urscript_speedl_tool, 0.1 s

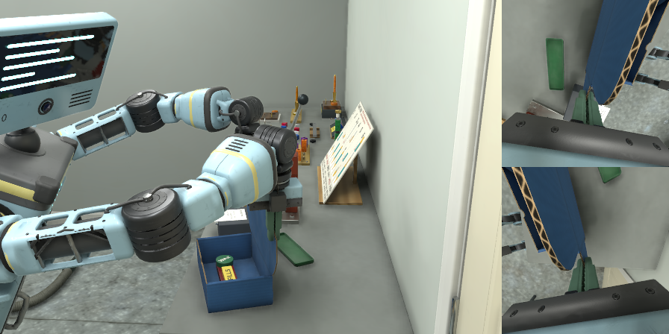R 37 496 1008, -2 100 8, 98 0 18, 2. L -17 493 1277, 1 100 -7, -98 -1 -22, 2. Base. Camera 687, -1 32 95, 100 2 0

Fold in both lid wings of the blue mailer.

speedl(in_tool([0.003, -0.016, -0.010, -0.04, 0.00, 0.55]), a=5) # right
rq_move(255) # right
speedl(in_tool([-0.005, 0.016, 0.000, 0.05, 0.00, -0.66]), a=5) # left
rq_move(249) # left
set_base([0.000, 0.000, 0.00])
